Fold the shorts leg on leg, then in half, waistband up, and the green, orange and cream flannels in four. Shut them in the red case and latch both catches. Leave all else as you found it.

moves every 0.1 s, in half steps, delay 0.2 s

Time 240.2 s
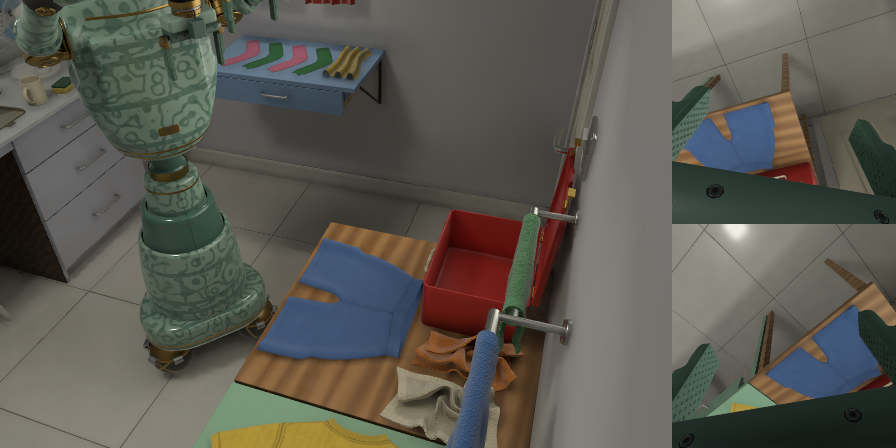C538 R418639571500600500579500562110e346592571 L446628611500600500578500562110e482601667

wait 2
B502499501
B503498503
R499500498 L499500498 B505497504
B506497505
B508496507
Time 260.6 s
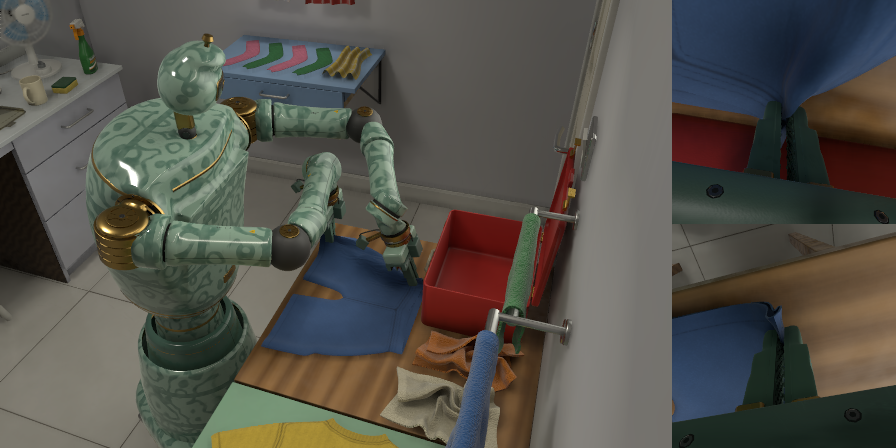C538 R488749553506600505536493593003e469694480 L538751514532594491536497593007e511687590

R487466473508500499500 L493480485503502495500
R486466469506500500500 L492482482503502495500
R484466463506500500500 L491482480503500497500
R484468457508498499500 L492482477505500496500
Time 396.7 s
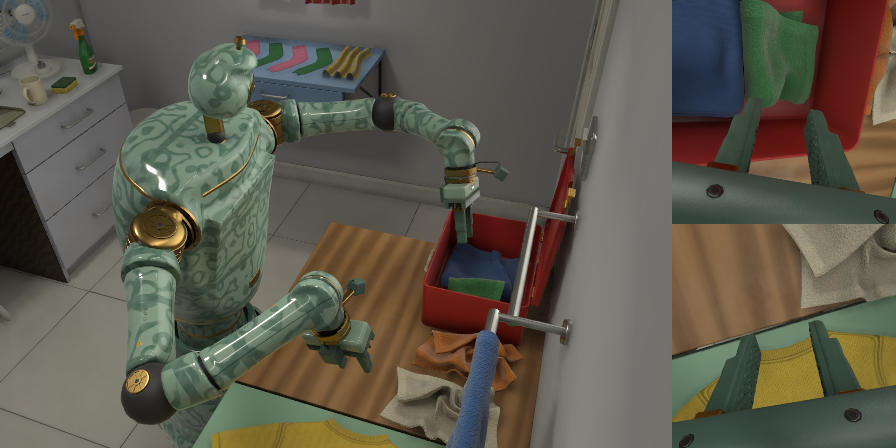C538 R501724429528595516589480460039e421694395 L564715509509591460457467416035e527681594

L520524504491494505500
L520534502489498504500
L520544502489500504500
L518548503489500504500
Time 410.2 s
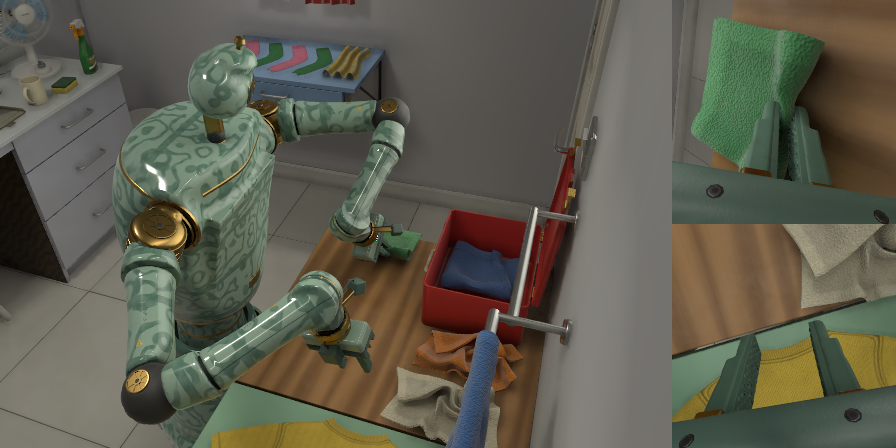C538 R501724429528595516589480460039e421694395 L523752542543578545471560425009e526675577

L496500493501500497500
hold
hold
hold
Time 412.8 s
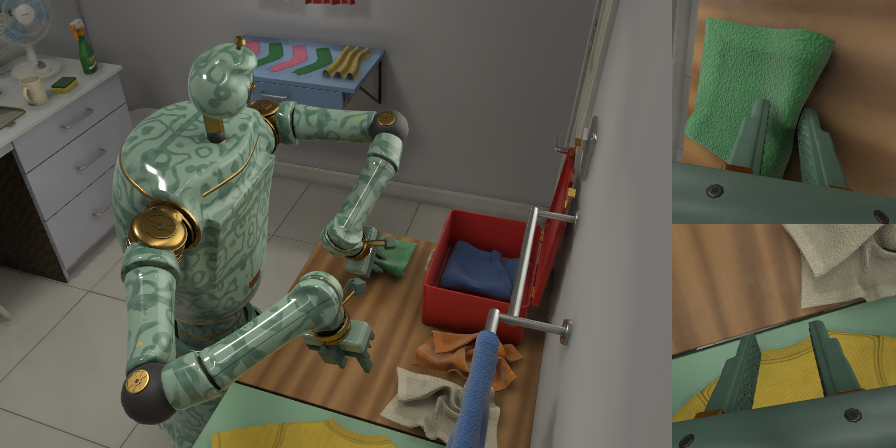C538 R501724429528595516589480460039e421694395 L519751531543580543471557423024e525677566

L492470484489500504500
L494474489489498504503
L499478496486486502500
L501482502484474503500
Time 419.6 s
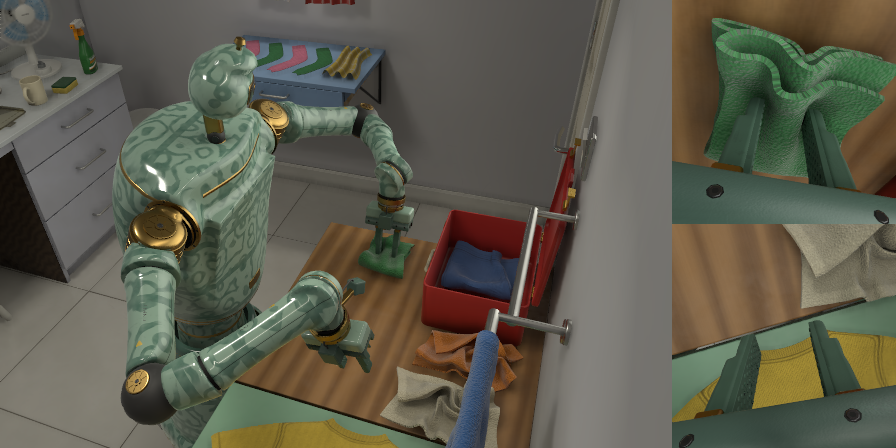C538 R501724429528595516589480460039e422694395 L523754543492597477593500464032e511704627

L498506501502500499493
hold
L499506503501500502494
hold
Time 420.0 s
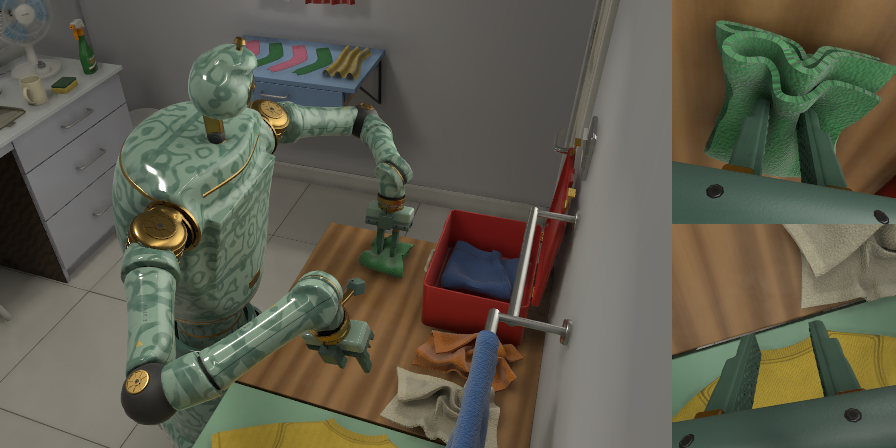C538 R501724429528595516589480460039e422694395 L523754543492597477593499464023e511704627

L501506502500500500492
hold
L499506503500500500491
hold
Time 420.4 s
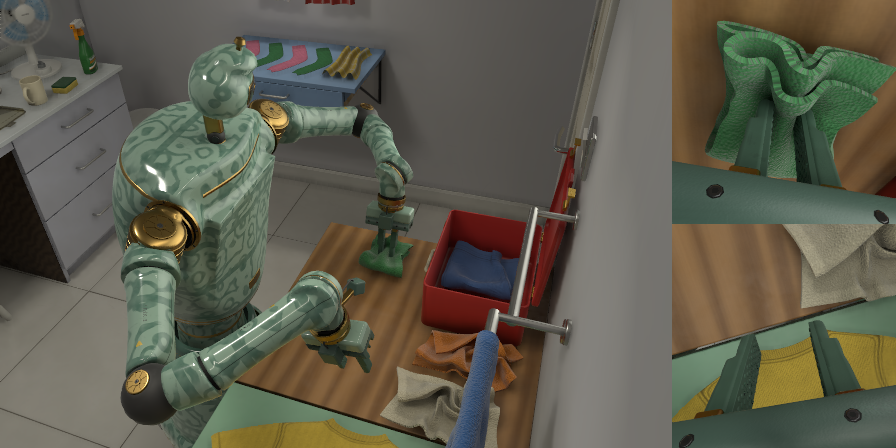C538 R501724429528595516589480460039e422694395 L523754543492597477593499464018e511704627

L500506500501500502492
L500506500501500502492
L499506503500500500492
hold
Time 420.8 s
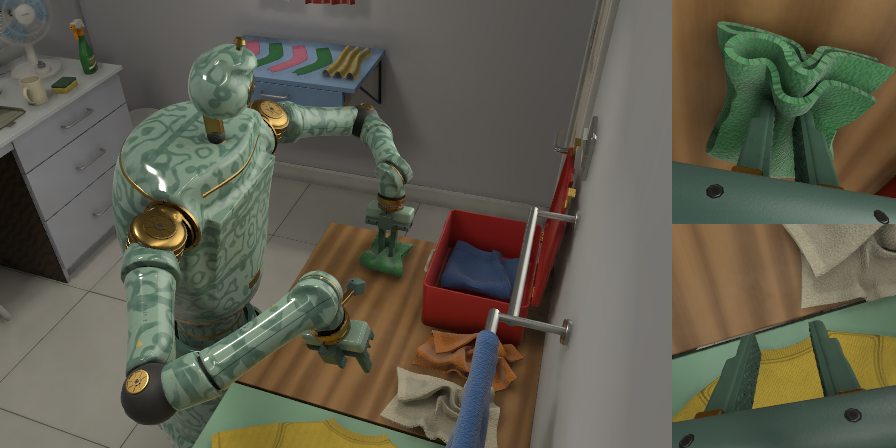C538 R501724429528595516589480460039e422694395 L523754543491597477593500464016e511704627

hold
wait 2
L500498500
L500488500
L499476498
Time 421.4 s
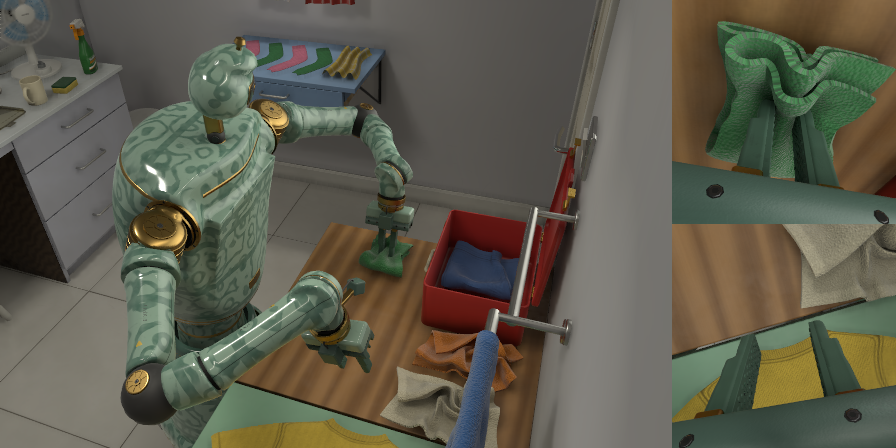C538 R501724429528595516589480460039e422694395 L523754543492597477593499464016e511704627

L499462498
L499450496
L499446496
L498446494
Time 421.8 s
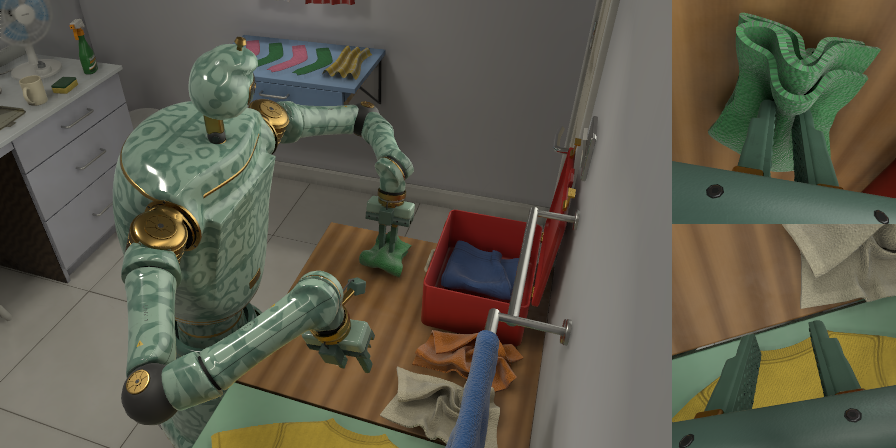C538 R501724429528595516589480460039e422694395 L523749543492597477593500464015e512702626

L499444492
L502444487
L506440481
L514434472
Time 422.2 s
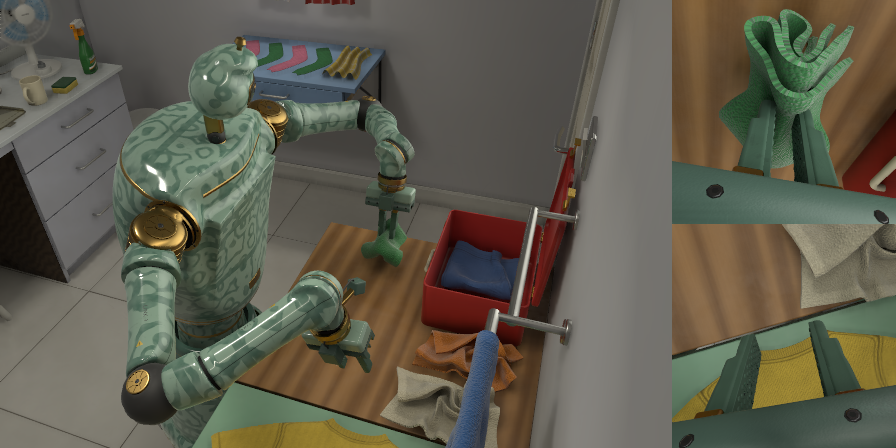C538 R501724429528595516589480460039e422694395 L523737542492597477593499464015e515697625

L520430464
L522434457
L525440454
L529452453
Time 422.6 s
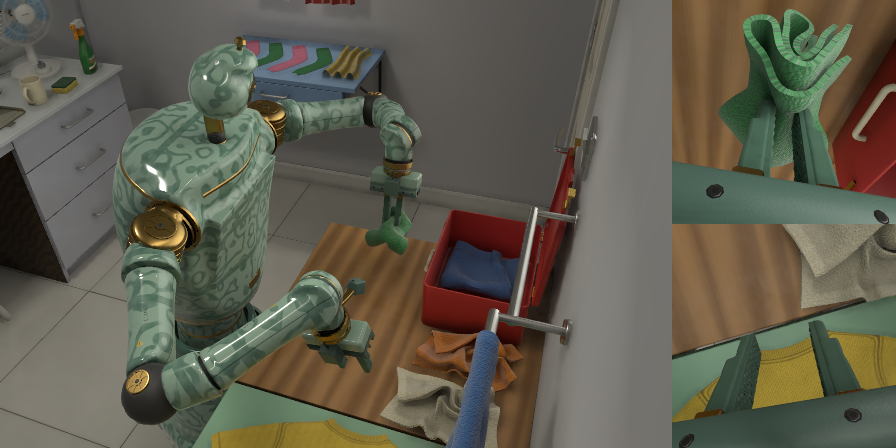C538 R501724429528595516589480460039e422694395 L526722536491597477593500464015e520690617

L531468454
L536482455499498498500
L540492455
L549496450499500496500
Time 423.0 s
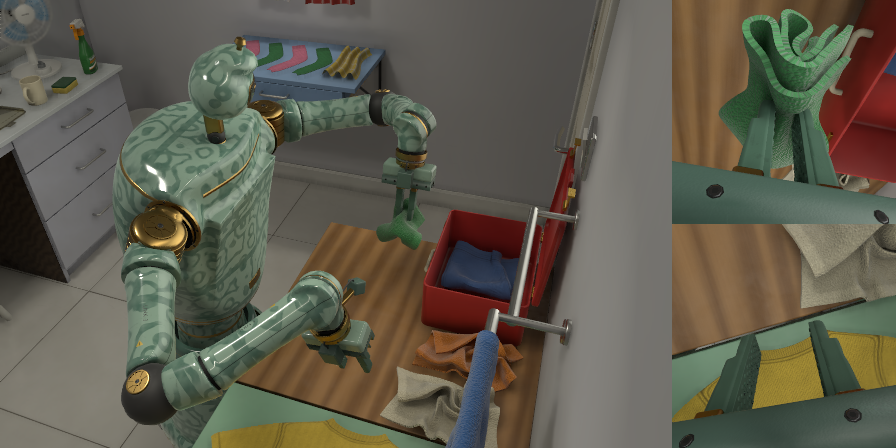C538 R501724429528595516589480460039e422694395 L532712525491597478593500464015e525683605

L556498446
L560498445
L560498446499500496500
L558498451
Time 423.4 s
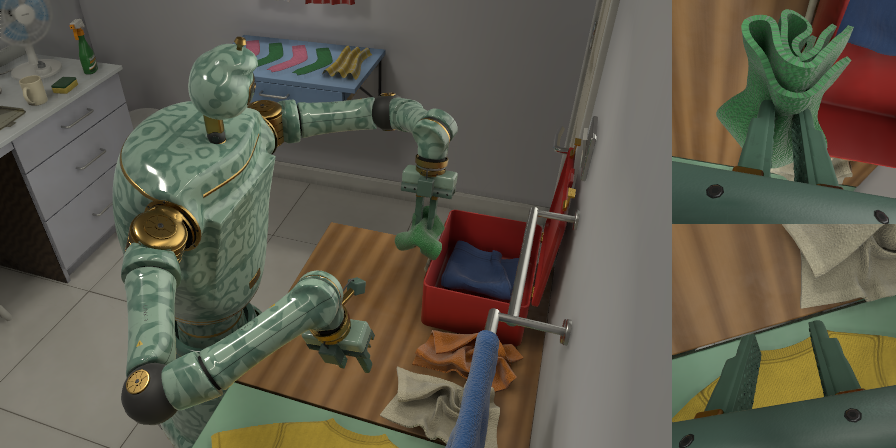C538 R501724429528595516589480460039e422694395 L543710514492597477593499464015e527680592

L553500457499500496500
L545500464
L533500472499500496500
L525508481
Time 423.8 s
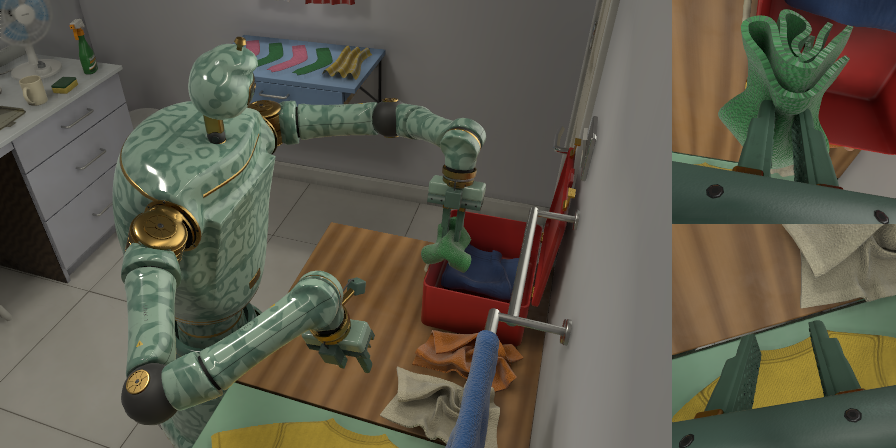C538 R501724429528595516589480460039e422694395 L555710503493597477593498464015e527676577

L519516487499500496500
L515530489
L514542491499500496500
L512550492
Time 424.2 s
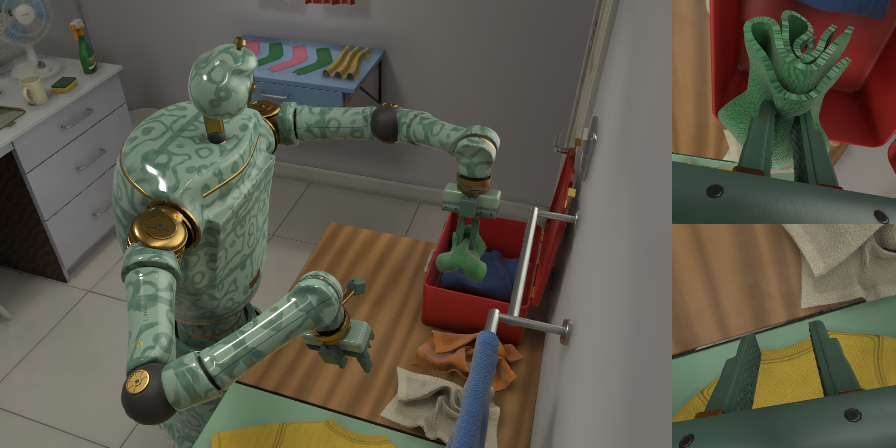C538 R501724429528595516589480460039e422694395 L562712498495597477593496464015e525676570

L510552492
L506552494499500498500
L505546496497500497500
L504534499
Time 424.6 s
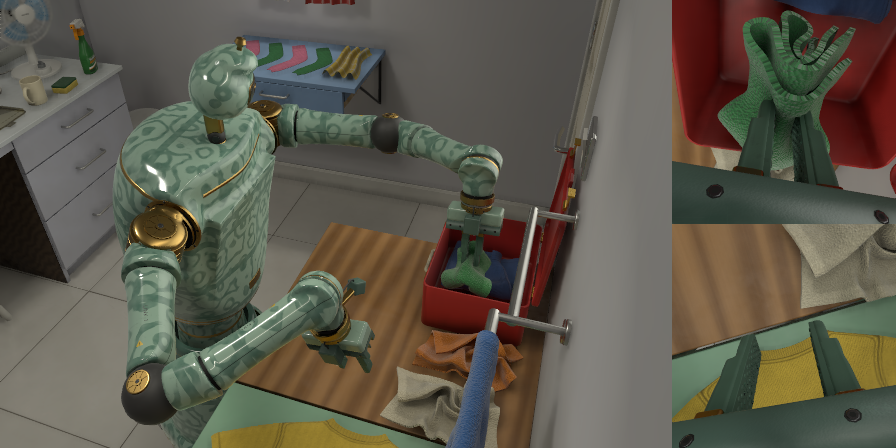C538 R501724429528595516589480460039e422694395 L565723496496597476593495464015e525682567

L504520499499500498500
L502510499
hold
hold
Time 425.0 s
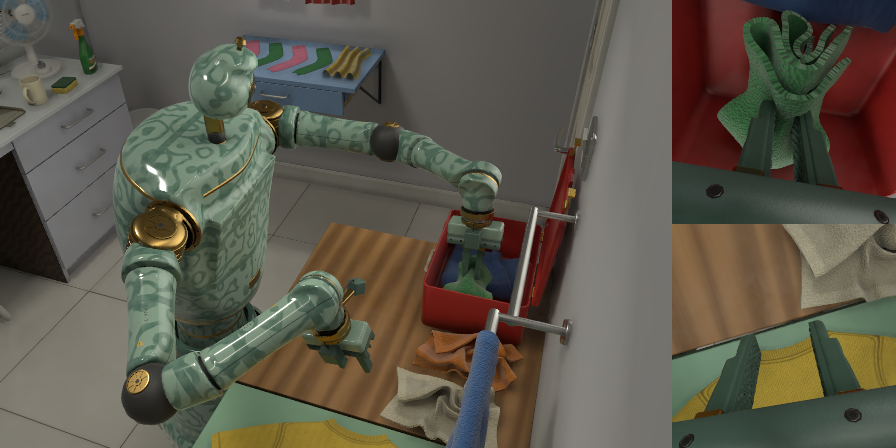C538 R501724429528595516589480460039e422694395 L566731495497597475593493464015e525686567

hold
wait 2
L498502501
L497510499
L499520498
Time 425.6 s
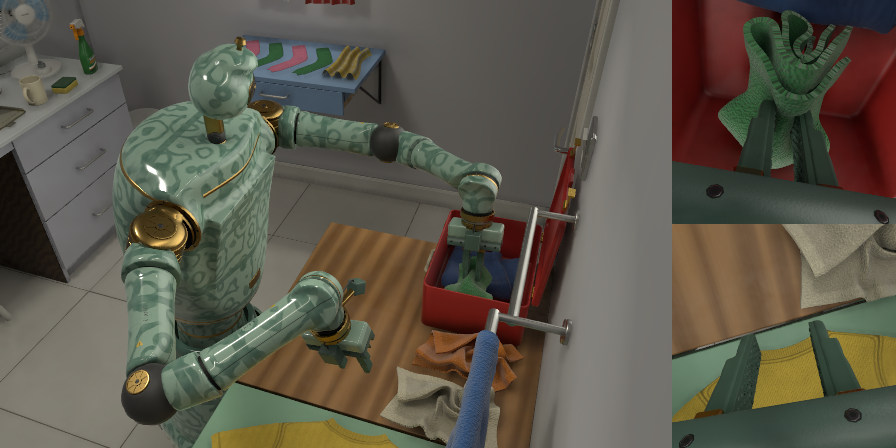C538 R501724429528595516589480460039e422694395 L566731495497597475593493464015e525687567

L499528498
L499532496
L499534496
L499532496
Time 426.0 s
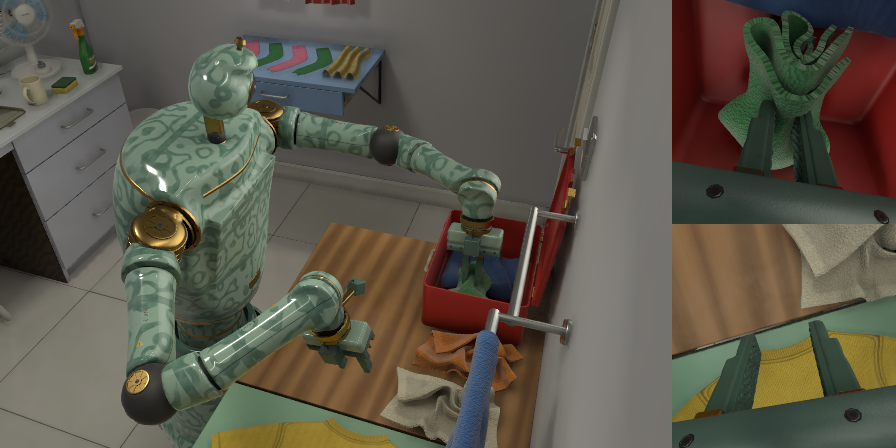C538 R501724429528595516589480460039e422694395 L566736494497597475593493464015e525689567

L499530498
L497526499
L497524499
L498520501
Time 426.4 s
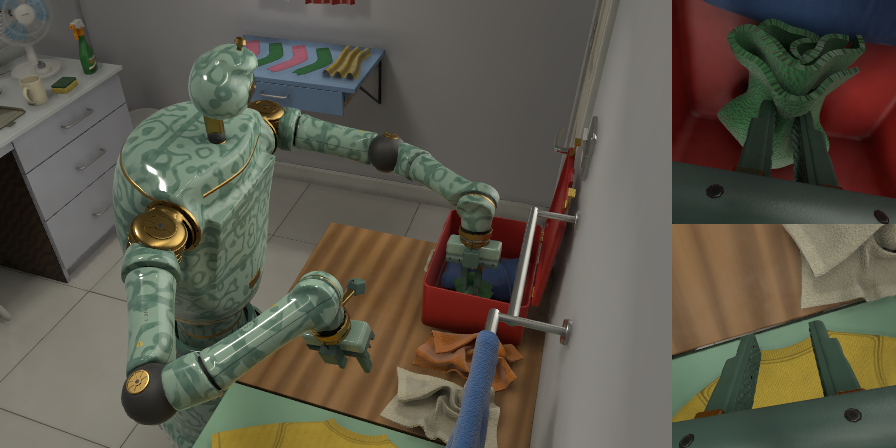C538 R501724429528595516589480460039e422694395 L566743493497597475593493464015e524693565

L500514500
L500506500
hold
hold
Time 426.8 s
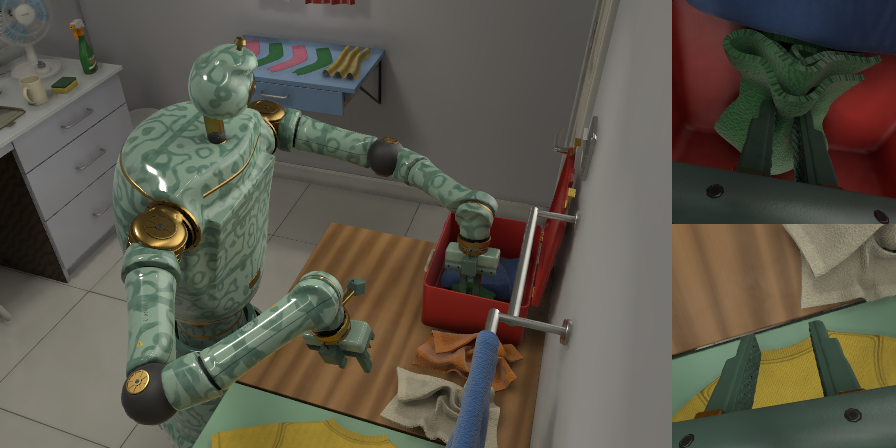C538 R501724429528595516589480460039e422694395 L566748493497597475593493464015e523696565

L499500503500500500510
hold
L500500500500500500511
L500502500
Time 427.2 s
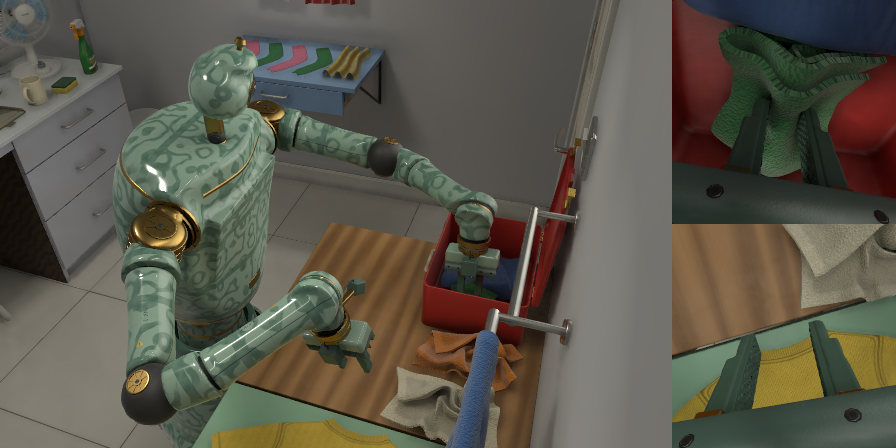C538 R501724429528595516589480460039e422694395 L566748493497597475593493464025e523696565

L498502501500500500517
L498502501
L500502500499500498518
hold
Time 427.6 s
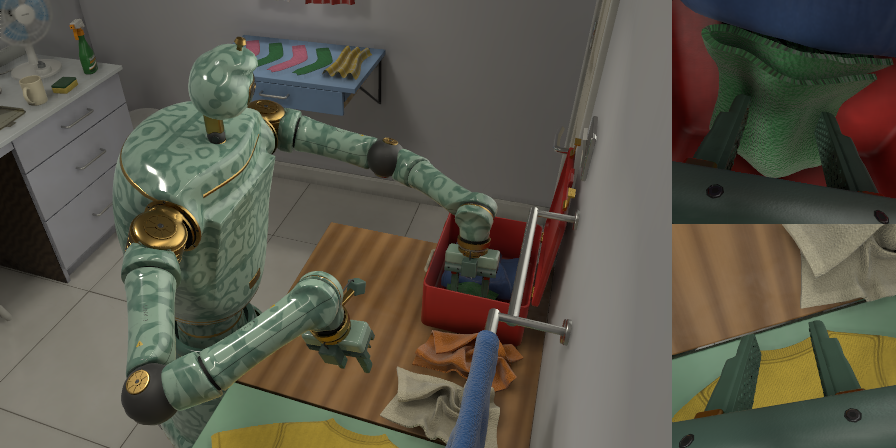C538 R501724429528595516589480460039e422694395 L566749493497597475593493464052e523696565

L498500501500500500500
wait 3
L501488502
L501476502
L499464504
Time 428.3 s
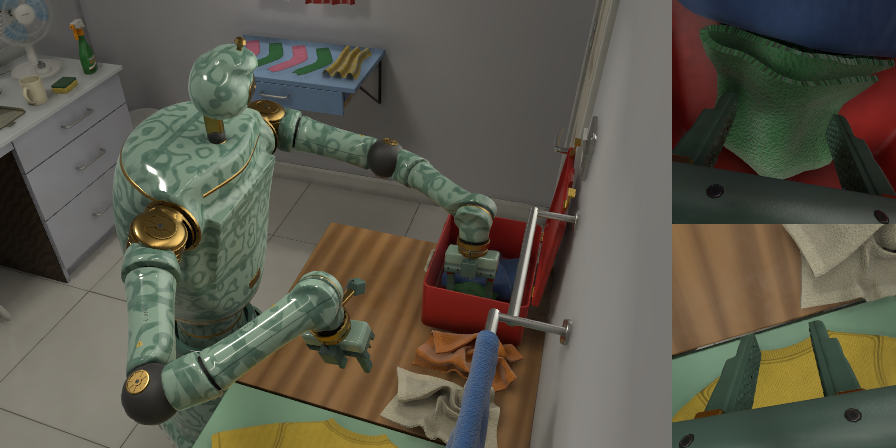C538 R501724429528595516589480460039e422694395 L566749493498597475593493464070e523696565

L499456504
L500452506
L499452509500500500497
L499454517496500501500
